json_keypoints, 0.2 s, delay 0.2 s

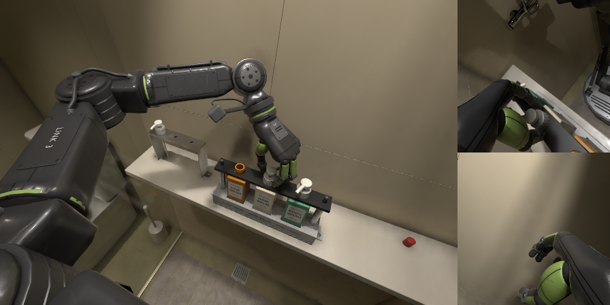R 436 -167 691, 26 5 -96, 95 16 26, 52, tips 15 13 124, 24 81 126, 6 80 125, -10 40 66, -21 39 59. L 419 73 167, 0 0 -100, 37 93 -1, 23, tips 15 -27 124, 24 -66 126, 6 -64 125, -10 -43 56, -22 -42 51. Base. Head 25 44. Camera 98 34 536, 66 30 -69, 42 -91 0
{"right": {"points": [404.4, -172.3, 806.3, 401.2, -172.5, 681.0, 469.9, -160.7, 700.1], "thumb": [14.7, 13.2, 124.2], "index": [23.9, 80.8, 125.8], "middle": [6.4, 80.3, 125.4], "ring": [-10.0, 40.4, 66.2], "little": [-21.2, 39.3, 59.4]}, "left": {"points": [419.9, 74.0, 287.0, 427.4, 93.5, 166.9, 411.5, 53.3, 167.1], "thumb": [14.7, -26.6, 124.0], "index": [23.8, -65.7, 125.7], "middle": [5.9, -63.9, 124.7], "ring": [-9.7, -43.0, 56.2], "little": [-22.1, -41.5, 50.7]}, "base": [0.0, 0.0, 0.000], "head": [0.432, 0.762]}

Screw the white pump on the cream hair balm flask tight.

{"right": {"points": [404.5, -172.2, 806.3, 401.3, -172.5, 681.0, 470.1, -160.7, 700.2], "thumb": [14.8, 13.3, 124.2], "middle": [6.4, 80.7, 125.3], "little": [-21.7, 39.4, 59.0]}, "left": {"points": [419.5, 74.7, 286.1, 429.2, 97.9, 166.1, 410.3, 51.3, 166.1], "thumb": [14.5, -21.9, 124.3], "index": [24.0, -70.3, 125.9], "middle": [5.8, -68.5, 125.0], "ring": [-9.9, -42.4, 56.0], "little": [-21.5, -40.8, 51.3]}, "base": [0.1, -0.1, 0.000], "head": [0.429, 0.762]}
